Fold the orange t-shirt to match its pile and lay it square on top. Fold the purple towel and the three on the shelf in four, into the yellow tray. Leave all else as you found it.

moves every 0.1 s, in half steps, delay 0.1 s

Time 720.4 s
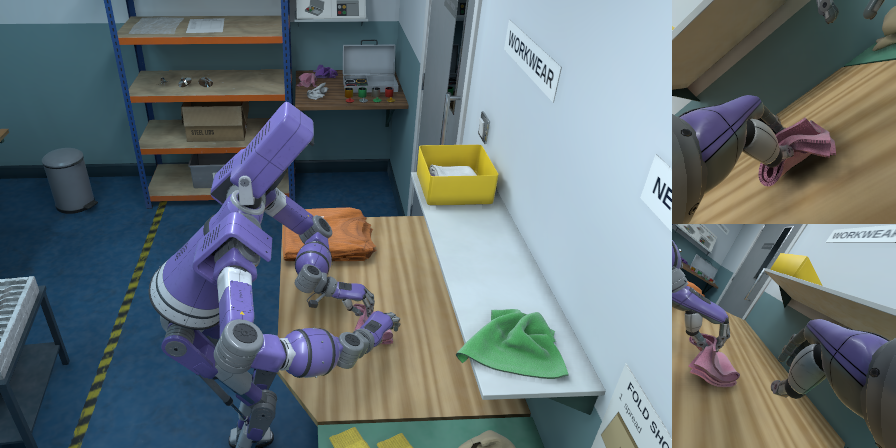C534 R536797555534582546549443566033t515523624i521571625m504571625r487572622e447744489 L526822601544590500410544501004t516462623i521443626m508443626r489436621e484796678

Lr499488501
Lr499491500
hold
hold
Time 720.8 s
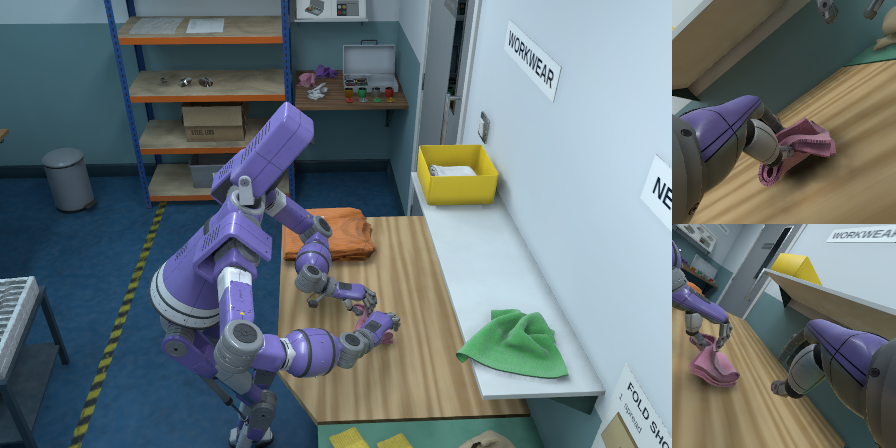C534 R536797555534582546549443566033t515523624i521571625m504571625r487572622e447744489 L526822601544590500410544501004t516462623i521443626m508443626r487423622e484796678

L504490496e510490499
L508482494500502500500
L510474493500502498500
L512470491
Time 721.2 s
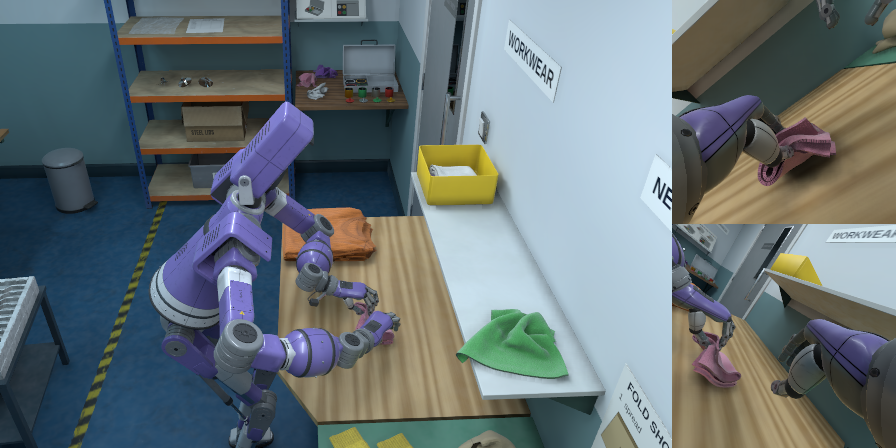C534 R536797555534582546549443566033t515523624i521571625m504571625r487572622e447744489 L527820601544590499410544502004t516462623i521443626m508443626r487422621e485795677

L515462489500502498500
L517458489500502498500
L517458487500502498500
L517460487500502498500e521480487
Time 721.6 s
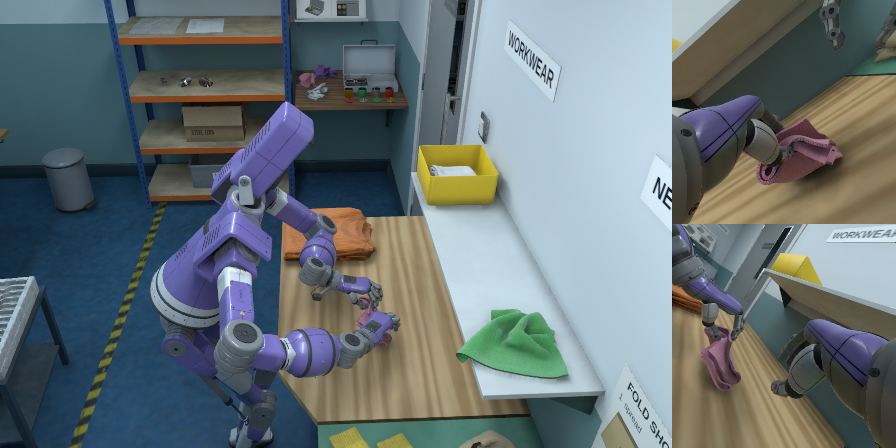C534 R536797555534582546549443566033t515523624i521571625m504571625r487572622e447744489 L530812598545589499411545503004t516462623i521443626m508443626r487422621e488793675

L517462489500502498500e521478489
L514466491500502498500
L512472493
L510476493500502498500
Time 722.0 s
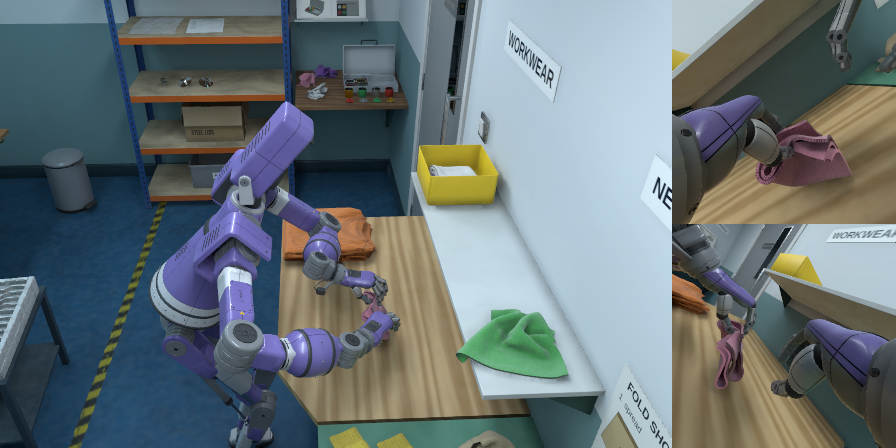C534 R536797555534582546549443566033t515523624i521571625m504571625r487572622e447744489 L533805596546589498411546504004t516462623i521443626m508443626r487422621e492789673

hold
hold
hold
hold
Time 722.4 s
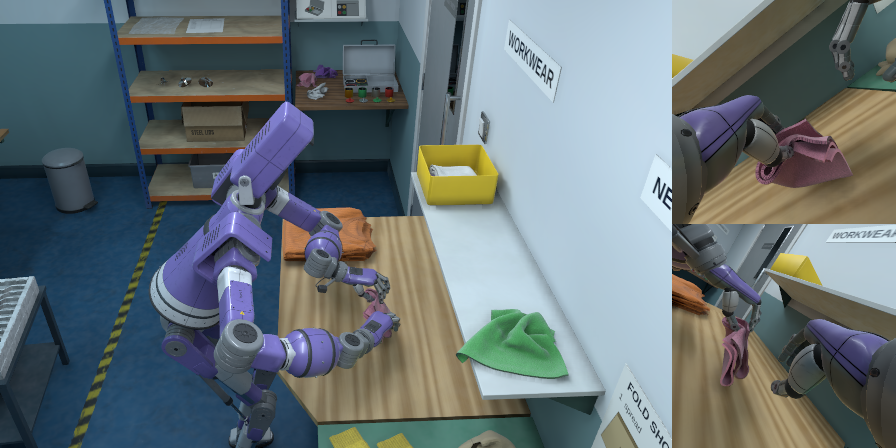C534 R536797555534582546549443566033t515523624i521571625m504571625r487572622e447744489 L534802595547588498412547505004t517462623i521443626m508443626r487422621e493788672

hold
hold
hold
hold
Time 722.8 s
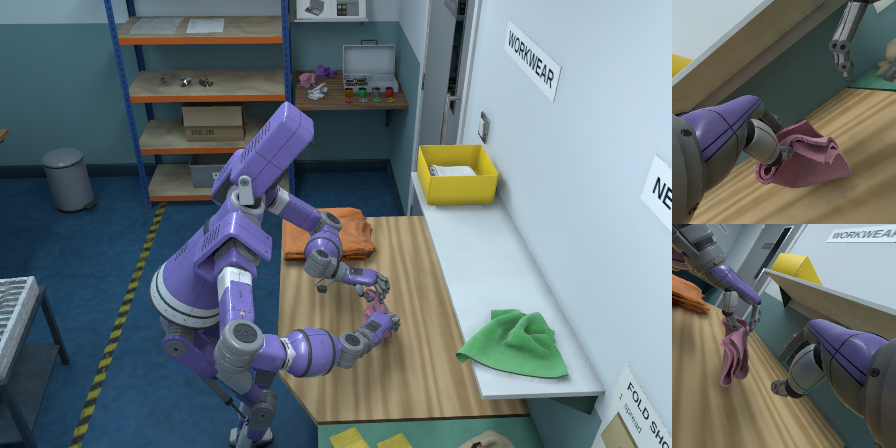C534 R536797555534582546549443566033t515523624i521571625m504571625r487572622e447744489 L534802595547588498412547505004t517462623i521443626m508443626r487422621e493788672

hold
hold
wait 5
L502492500
L504482500
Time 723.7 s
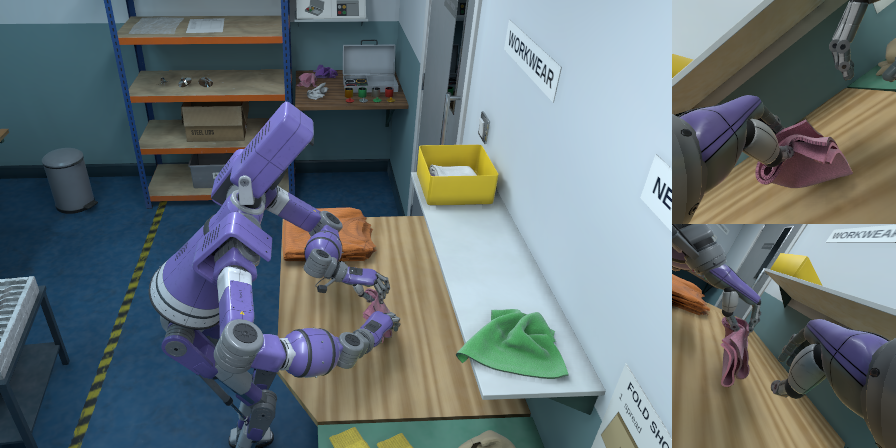C534 R536797555534582546549443566033t515523624i521571625m504571625r487572622e447744489 L534802595547588498412547505004t517462623i521443626m508443626r487422621e493788672

L506474500
L508474500500502498500
L508472500
L508470502500502498500e512482505
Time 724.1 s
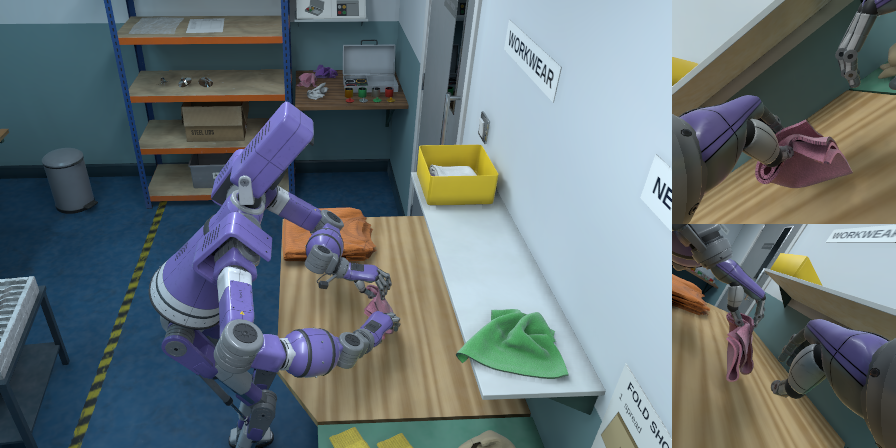C534 R536797555534582546549443566033t515523624i521571625m504571625r487572622e447744489 L535798595547588498412547505004t517462623i521443626m508443626r487422621e494786671

L510468503e514480503
L512464503498502498500e514480503
L510464503
L510462505500504498500
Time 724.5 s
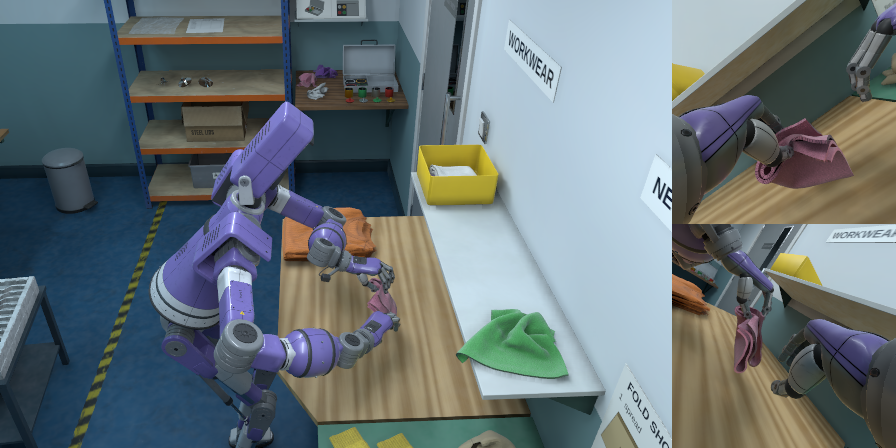C534 R536797555534582546549443566033t515523624i521571625m504571625r487572622e447744489 L537791596548588497413548506004t517462623i521443626m508443626r487422621e497782672

L510460505
L512458505
L512456505500502498500
L512454505500504498500
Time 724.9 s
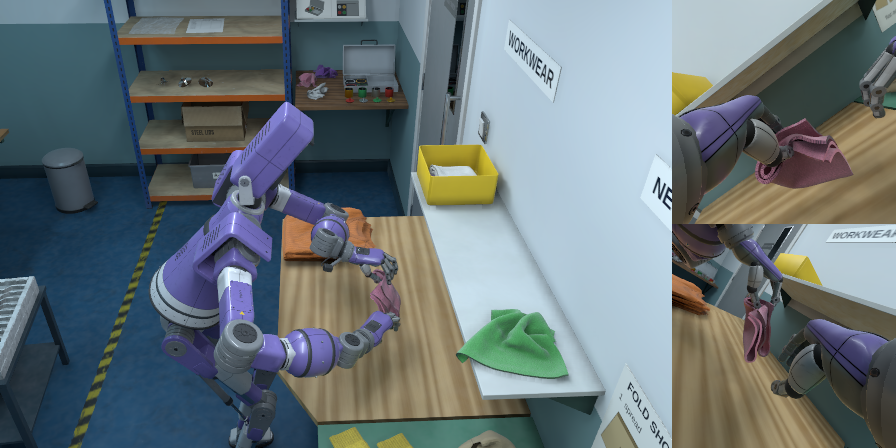C534 R536797555534582546549443566033t515523624i521571625m504571625r487572622e447744489 L539783597549587496413549508004t517462623i521443626m508444626r487422621e499779672

L510454507e514472505
L510452507500502498500e514470505
L510452507500502498500e512472505
L510450509500504498500e510474503
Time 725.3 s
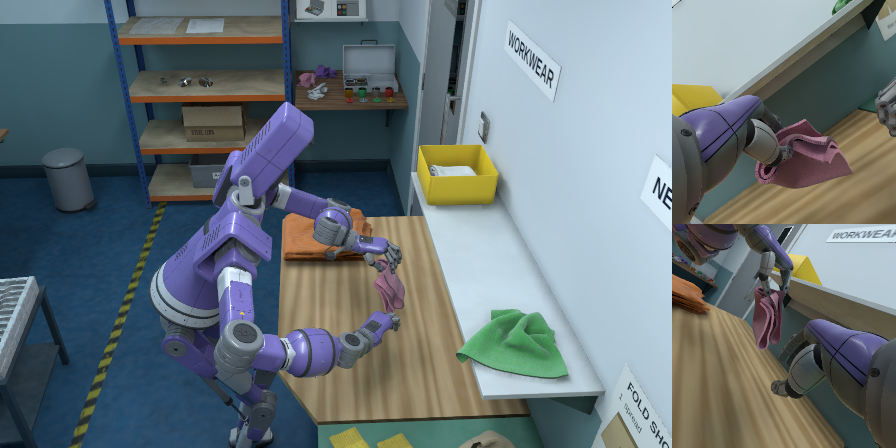C534 R536797555534582546549443566033t515523624i521571625m504571625r487572622e447744489 L541773598549587495414550510004t517462623i521443626m508444626r487422621e501773672

L509448512e512472505
L507446514e512472507
L507446518498502498500e510470508
L507446520e511458521
